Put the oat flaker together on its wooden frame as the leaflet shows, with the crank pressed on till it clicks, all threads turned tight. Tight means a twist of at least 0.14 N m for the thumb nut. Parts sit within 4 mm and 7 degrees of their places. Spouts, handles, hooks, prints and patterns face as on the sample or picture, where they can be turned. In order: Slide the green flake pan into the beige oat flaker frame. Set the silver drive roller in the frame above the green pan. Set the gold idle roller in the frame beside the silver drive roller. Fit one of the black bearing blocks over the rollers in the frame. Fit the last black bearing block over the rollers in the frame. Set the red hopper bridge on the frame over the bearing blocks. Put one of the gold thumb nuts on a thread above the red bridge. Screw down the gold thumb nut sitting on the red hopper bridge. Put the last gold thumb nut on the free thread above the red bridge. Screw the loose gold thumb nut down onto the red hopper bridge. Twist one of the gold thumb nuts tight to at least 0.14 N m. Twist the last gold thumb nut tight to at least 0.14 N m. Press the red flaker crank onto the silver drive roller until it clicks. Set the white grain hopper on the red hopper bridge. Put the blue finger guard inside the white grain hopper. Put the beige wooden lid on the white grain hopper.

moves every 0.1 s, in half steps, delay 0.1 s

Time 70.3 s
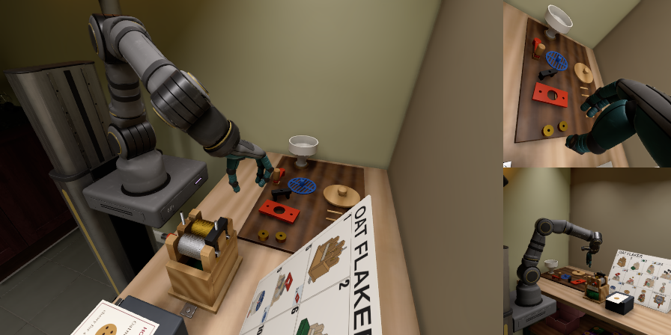C531 R498569349499600503588499547039t512514605i518565606m504565605e430505392

R544532580499426498500
R544534580499426498500
R544536580499426498500
R544538580499426498500e562530495
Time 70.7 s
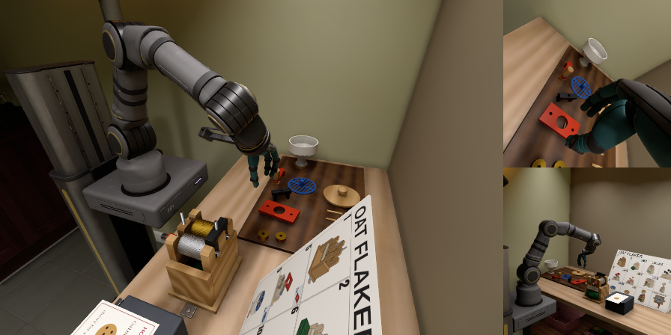C531 R507576365499600501554500584039t512514605i518565606m504565605e438508389

R544542580499426498500
R544546580500426500500
R542550577500430500500
R538550569502436499500
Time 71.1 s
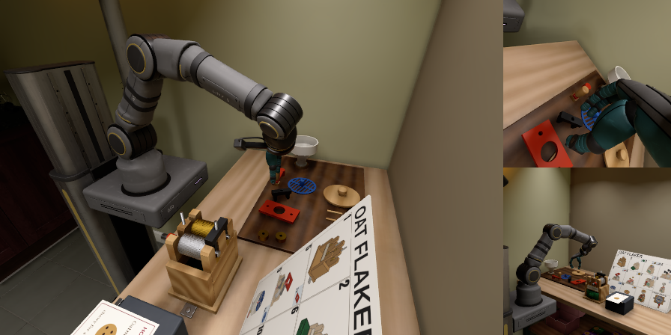C531 R515583379499600500511500599039t512514605i518565606m504565605e448514389

R531550557500452497500
R523548543500468497500
R514542525
R507534512500494500500
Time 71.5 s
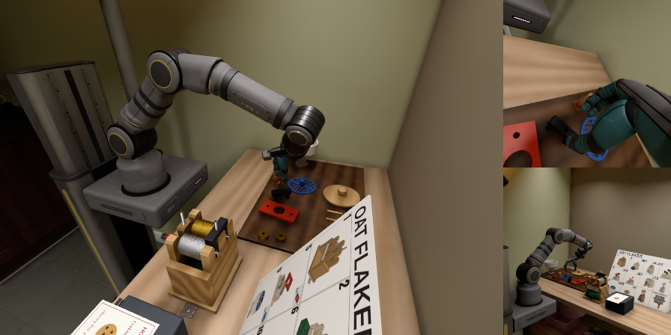C531 R520592389500600500483500598039t512514605i518565606m504565605e458521389

R502522503
hold
hold
hold
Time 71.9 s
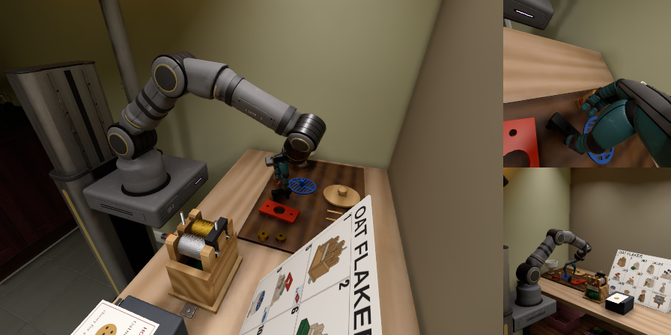C531 R521596390500600500481500598039t512514605i518565606m504565605e460523389

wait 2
R499512498t500506500i500494500m499495500
R499524498
R499536498t500506500i500494500m500495500
R499538498t500505500i500493500m500495500
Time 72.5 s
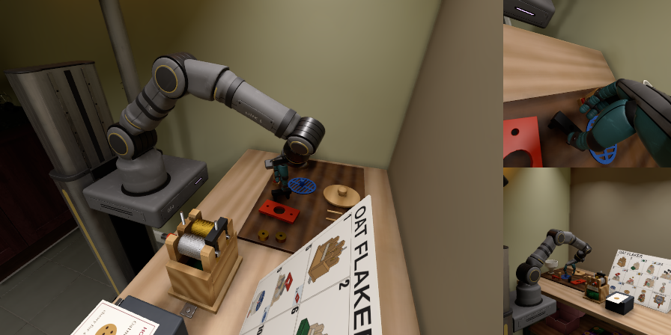C531 R521599390500600500482500598029t512518605i518560606m503561605e460523389

R499532498t500505500i500494500m500495500
R502524499t500505500i500493500m500495500
Rt500505500i500493500m500495500
Rt500505500i500493500m500495500
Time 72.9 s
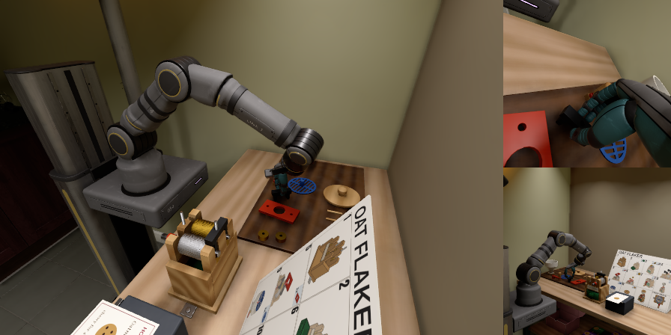C531 R521604390500600500482500598017t513524605i518552606m503555605e462525388

Rt500505500m500494500
R499500498t500500499i500498499m500494500
R499500498t500503499i500495498m500499499
R499498498t501509498i499492498m500499499
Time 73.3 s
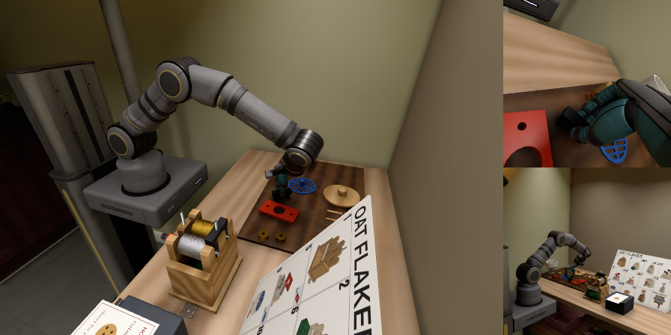C531 R521604390500600500482500598012t512524605i518549606m503550606e462525388

R499490498t502516496i499490497m500498498
R500480500t502518494i499489496m500496498
R500468500t502517495i499488496
R500462500t502516495
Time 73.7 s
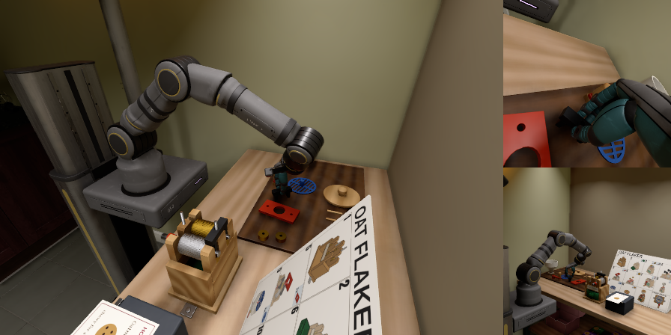C531 R521602390500600500482500598010t512527605i518548606m503550605e461525388

R499470498i499488495
hold
hold
hold
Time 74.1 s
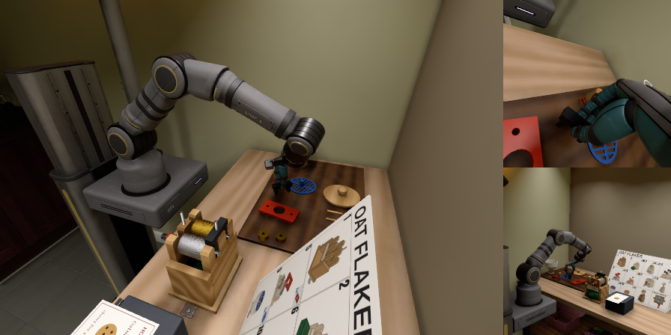C531 R521598390500600500482500598010t512526605i519548606m503550605e460523389

R506484485500510500500
R510468470500520500500
R506452452500538500500
R498446441500552500500
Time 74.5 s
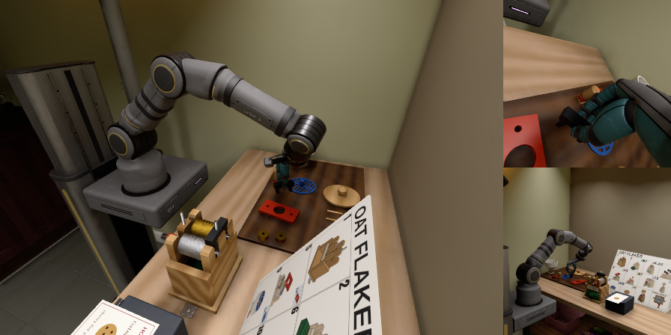C531 R522595387500600500489500599010t512526605i519548606m503550605e459523388

R483444432500562500500
R472444428501566502500
R464444427500570500500
R458446426500570500500
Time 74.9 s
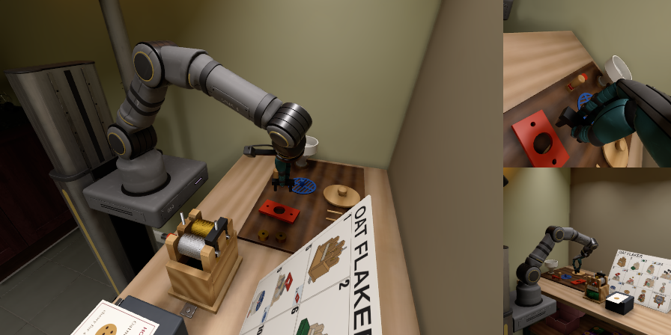C531 R519585375499600500526500597010t512526605i519548606m503550605e452517387

R454448427500570500500
R451452427501570502500
R448454429503570500500
R445456429500570500500
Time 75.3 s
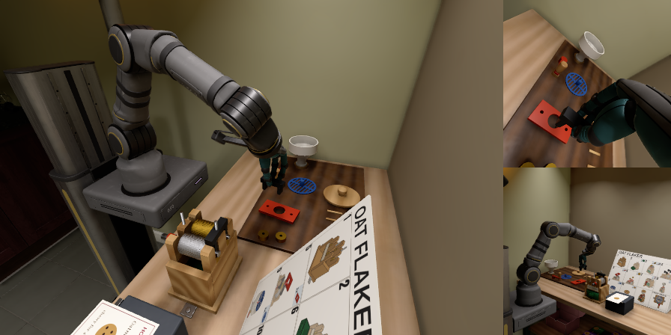C531 R512577364500600500560500580010t512526605i519548606m503550605e441510388

R441456430500570500500
R439458431500570500500
R437462432501570502500
R436466433501570502500
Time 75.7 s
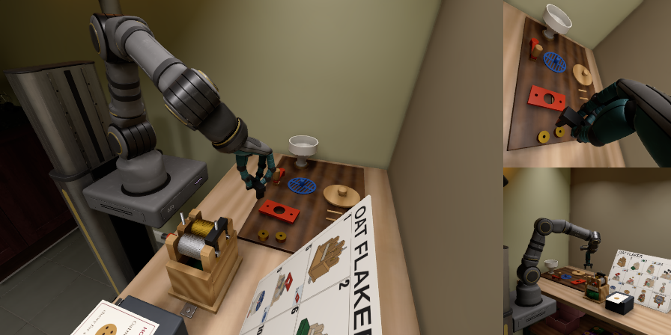C531 R500569350500600501591499542010t512526605i519548606m503550605e430505393

R434468437500570500500
R431470440500570500500
R428476442500570500500
R426482444500570500500
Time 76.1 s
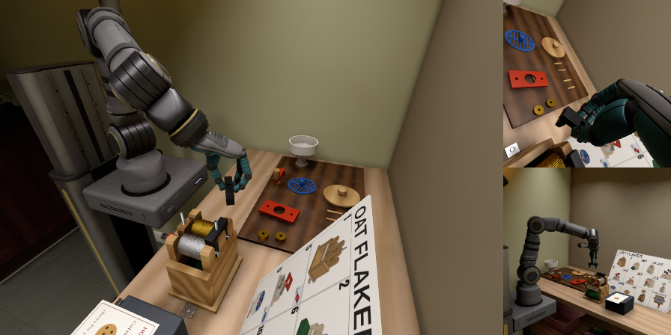C531 R490564340501600501600499506010t512526605i519548606m503550605e421502398

R425492452500566500500
R428502462500558500500
R436516479500540500500
R447528493500522500500
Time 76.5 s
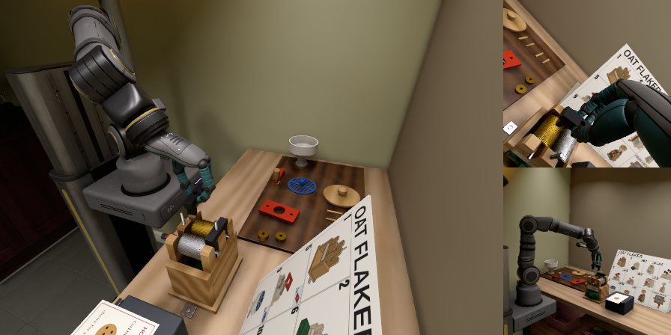C531 R475562331502600501593499462010t512526605i519548606m503550605e413502404

R464532503
R480528503
R492518503
hold
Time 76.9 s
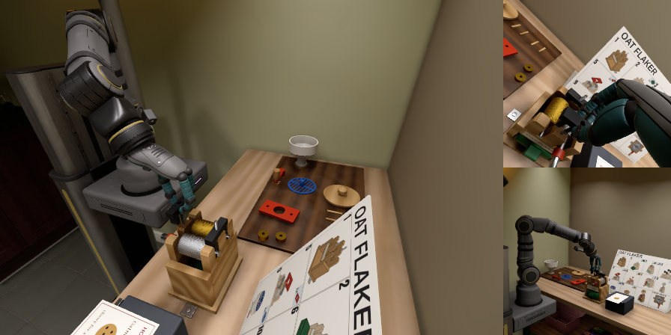C531 R469567331502600501590499456010t512526605i519548606m503550605e410502407

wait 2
R502502499
R503506498498500501500
R503510498
R502514499t503516495m501495498
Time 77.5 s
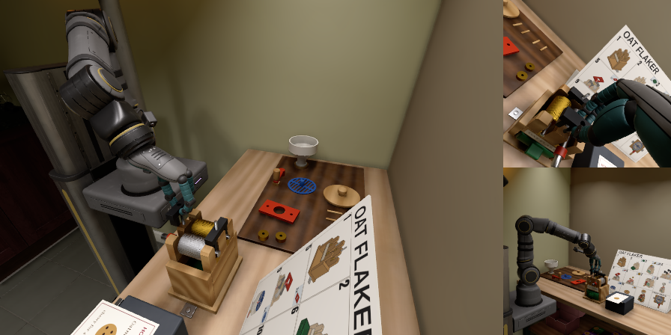C531 R469568331502600501590499457010t512526605i519548606m503550605e410502407

R500518500
R500524500
R502528499
R502530499
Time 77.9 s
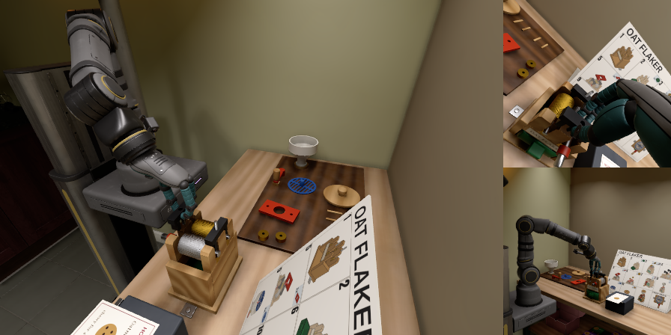C531 R469571331502600501590499457010t512526605i519548606m504550605e410502406

R502526499
R502520499
R502512499
hold
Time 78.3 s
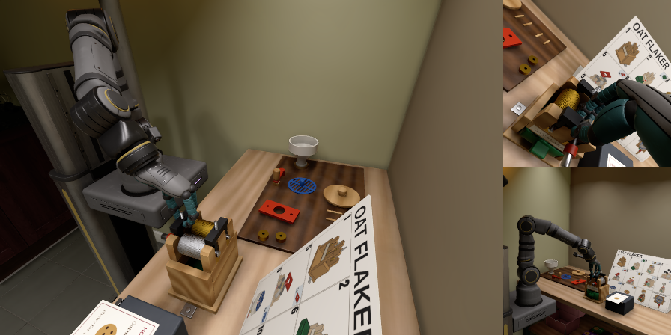C531 R469576331502600500590499457010t512526605i519548606m504550605e411502405

hold
hold
R500502500t502508498i499494498m500498499
Rt500501500i500499500m500499500
Rt500499500i500501500m500501500
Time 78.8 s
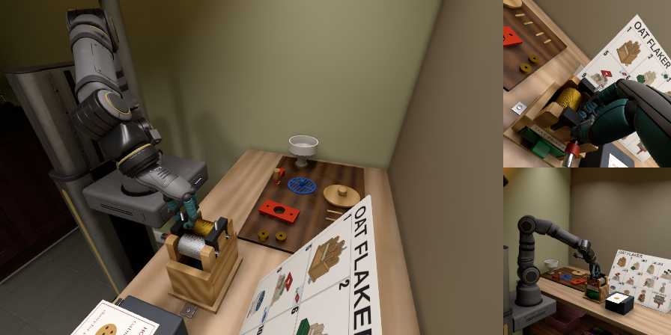C531 R469577331502600500590499457010t513526605i519548606m504550605e412502405

Rt500498500i500501500m500502500
Rt500498500i500502500m500502500
R502496499t500497500i500502500m500503500
R502476499t500493499i500510499m500508500
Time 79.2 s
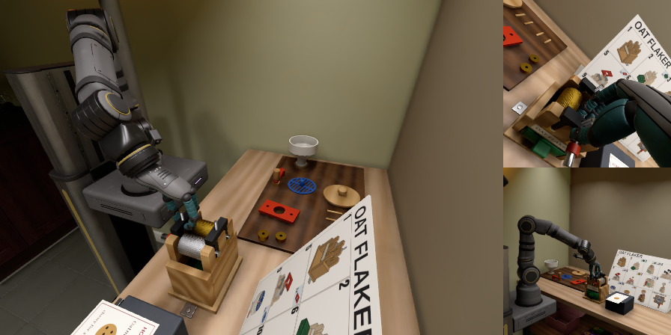C531 R469577331501600501590499457016t512524605i519551606m504553605e411502405

R503454500500498500500t500489499i499514499m500513500
R509444505500488500500t500486500i499517499m500516500
R519448515500474500500t500484500i499518500m500517500
R539468531500454500500t500482500i500517500m500518500
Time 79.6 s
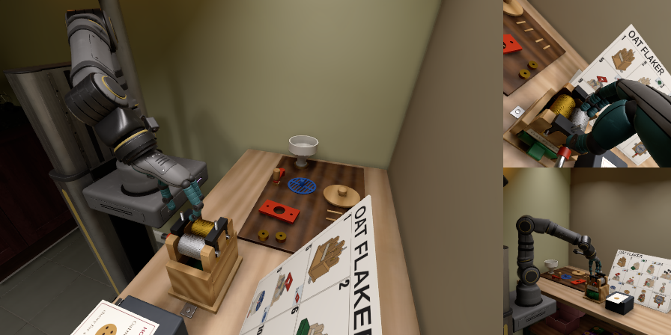C531 R470569332502600500592499460044t512511605i518567606m504568606e410502406

R555490546500440500500i500513500
R572510558500430500500
R579524566500428500500
R584534569500426497500
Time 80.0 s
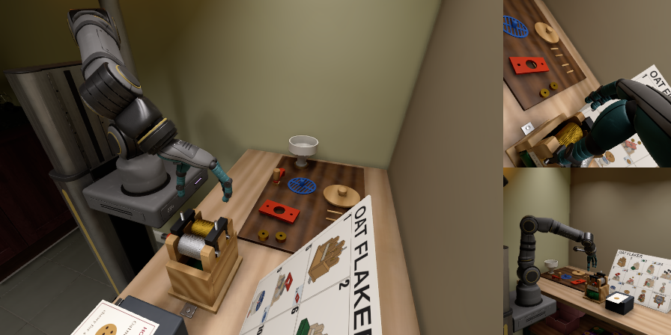C531 R479568340501600501600499495074t512496605i518583606m504583606e413502404

R586542572500426497500
R589548573502426499500
R590554574500426500500
R589560575500426500500
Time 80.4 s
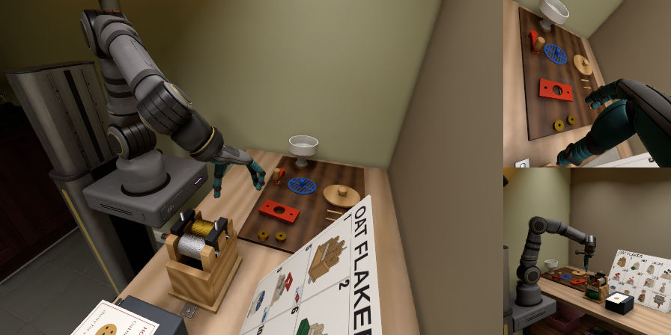C531 R494575353501600501592499540075t512495605i518583606m504583606e423503397

R589566575500426497500
R583570572500430497500
R577572564502438499500
R560568552500452500500e575542482
